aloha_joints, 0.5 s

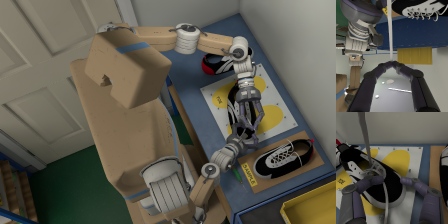R joints 0 9 -44 82 10 -14 116, 420 -41 44, 77 45 -45, 38 -89 -25, 33, tips 0 -25 130, 0 25 131. L joints 63 1 -71 38 -60 40 -75, 395 -92 225, -26 -92 -30, 96 -27 0, 0, tips 0 6 146, 0 -4 147. Torso joints 619. Base. Camera 51 -580 1660, 5 43 -90, 92 -37 -12
[1.093, 0.013, -1.239, 0.669, -1.052, 0.706, -1.303, 0.00, 0.000, 0.006, 0.146, 0.000, -0.004, 0.147, 0.005, 0.162, -0.773, 1.434, 0.174, -0.245, 2.026, 0.26, 0.000, -0.025, 0.130, 0.000, 0.025, 0.131, 0.619, 0.000, 0.000, 0.000]

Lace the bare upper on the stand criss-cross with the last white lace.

[1.084, 0.019, -1.192, 0.720, -1.062, 0.653, -1.281, 0.00, 0.000, -0.014, 0.135, 0.000, 0.025, 0.128, 0.007, 0.157, -0.775, 1.420, 0.179, -0.241, 2.021, 0.27, 0.000, -0.026, 0.132, 0.000, 0.025, 0.130, 0.619, 0.000, 0.000, 0.000]
